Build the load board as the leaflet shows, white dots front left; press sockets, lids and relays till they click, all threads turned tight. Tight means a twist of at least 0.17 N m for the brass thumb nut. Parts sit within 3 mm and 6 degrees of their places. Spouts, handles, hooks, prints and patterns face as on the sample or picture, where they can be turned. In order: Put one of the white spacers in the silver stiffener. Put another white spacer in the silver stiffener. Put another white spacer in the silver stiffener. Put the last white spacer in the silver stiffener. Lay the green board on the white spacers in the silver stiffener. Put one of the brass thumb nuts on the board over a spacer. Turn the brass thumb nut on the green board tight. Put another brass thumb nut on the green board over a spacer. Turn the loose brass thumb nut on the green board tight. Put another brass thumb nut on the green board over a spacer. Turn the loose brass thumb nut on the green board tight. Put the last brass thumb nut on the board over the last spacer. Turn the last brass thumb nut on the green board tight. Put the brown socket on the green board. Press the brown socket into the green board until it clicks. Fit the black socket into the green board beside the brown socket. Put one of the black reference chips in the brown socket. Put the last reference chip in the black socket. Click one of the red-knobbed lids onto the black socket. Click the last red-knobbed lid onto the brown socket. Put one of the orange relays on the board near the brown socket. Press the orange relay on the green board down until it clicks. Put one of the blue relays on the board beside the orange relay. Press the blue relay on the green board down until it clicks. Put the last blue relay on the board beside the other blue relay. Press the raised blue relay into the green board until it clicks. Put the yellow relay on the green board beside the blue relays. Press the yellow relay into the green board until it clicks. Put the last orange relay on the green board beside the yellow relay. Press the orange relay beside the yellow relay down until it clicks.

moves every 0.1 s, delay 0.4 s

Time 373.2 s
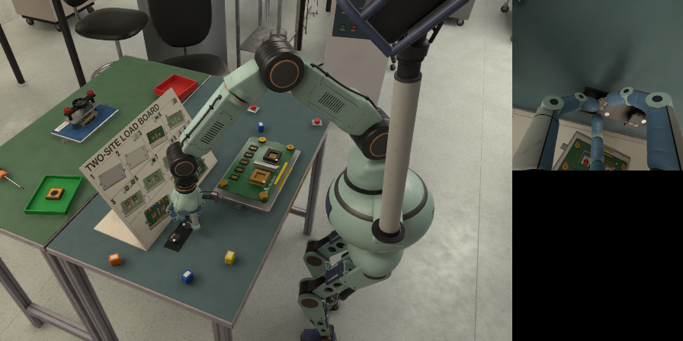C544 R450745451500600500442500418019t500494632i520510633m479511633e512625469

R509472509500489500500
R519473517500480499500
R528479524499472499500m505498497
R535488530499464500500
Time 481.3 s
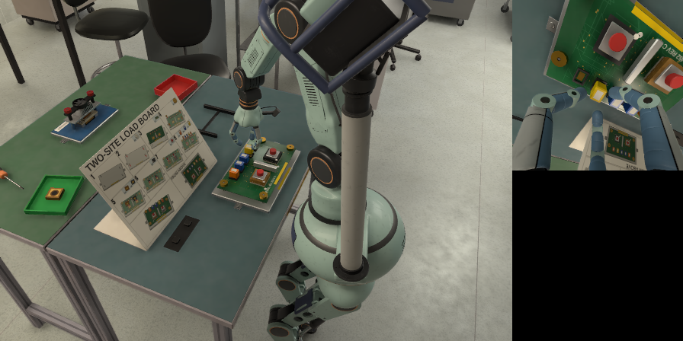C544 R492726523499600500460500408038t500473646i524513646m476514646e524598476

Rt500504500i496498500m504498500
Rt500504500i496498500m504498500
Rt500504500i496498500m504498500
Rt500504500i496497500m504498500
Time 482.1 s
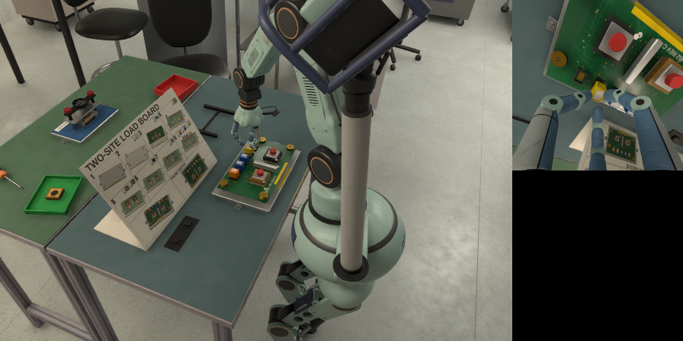C544 R492726523499600500460499408019t500483646i515509647m484509646e524598476

Rt500504500i495498500m504497500
Rt500504500i495497500m504497500
Rt500504500i495497500m504498500
Rt500504500m504498500
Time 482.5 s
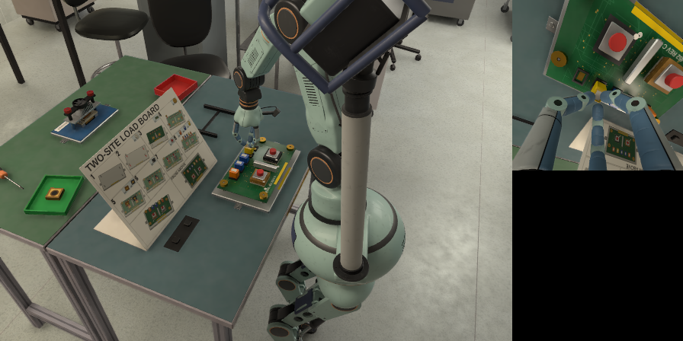C544 R492726523499600500460499408009t500488646i510506647m489507646e524598476

Rt500501499i497498498m502499499
Rt500504498i493496496m506497497
Rt500505498i493495496
Rm506497497
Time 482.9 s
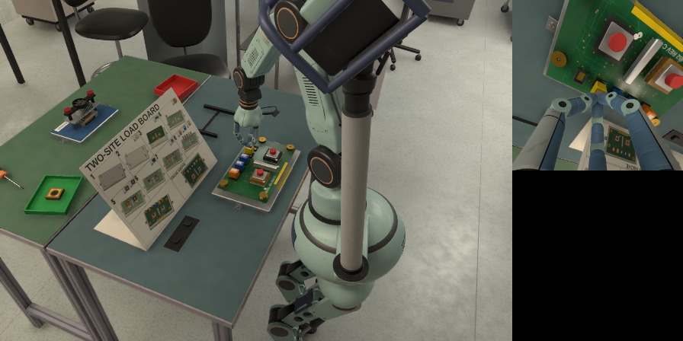C544 R492726523499600500460499408000t500492647i506504648m492504647e524598476

hold
R500502499500500499500
R501503499
R500504499499500499500
R500504500
R500503500
R500504500t500506497i491495495m508496496
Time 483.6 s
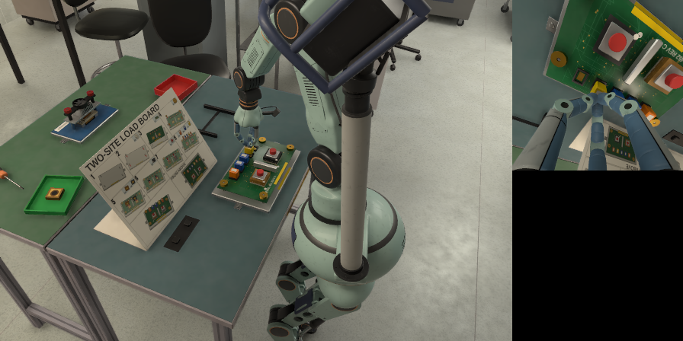C544 R492727523499600500460500408000t500493647i506504648m493504647e524598476

R500505500t500510494i486492491m513493492
R500507500t500512493i484490489m515491490
R499509501
R499510501m515492491
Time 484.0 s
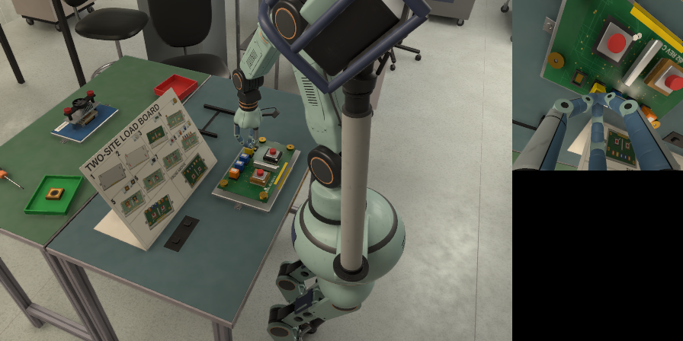C544 R493728523500600499460499408000t500493647i506504648m493504647e523599477

R499511501
R500512501
hold
R499500501
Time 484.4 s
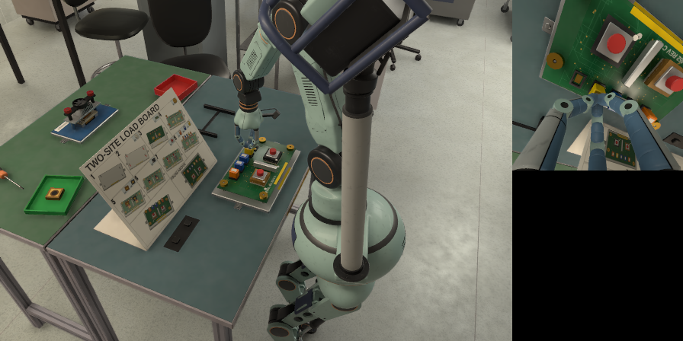C544 R493729523500600499460499408000t500494646i505503647m493503646e523599478

hold
R500501500
hold
R500501500
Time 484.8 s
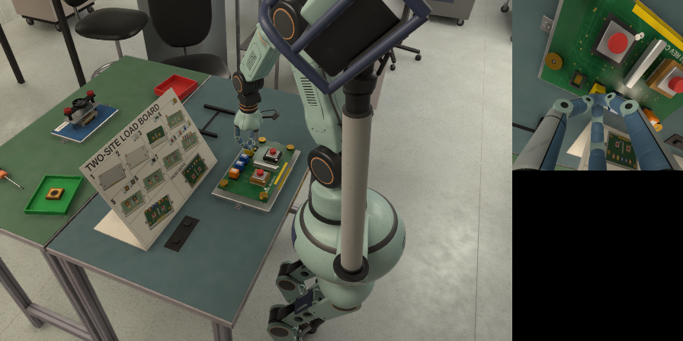C544 R493729523500600499460499408000t500494646i505504647m494503647e522599478

hold
Rt500511494
R500496500t500505496i491494493m509495493
R500490500t500491499i506503498m495503498
R499485502501505500500t500479500i518510500m483510500
R498484506501512500500t500479501i520512501m481511501
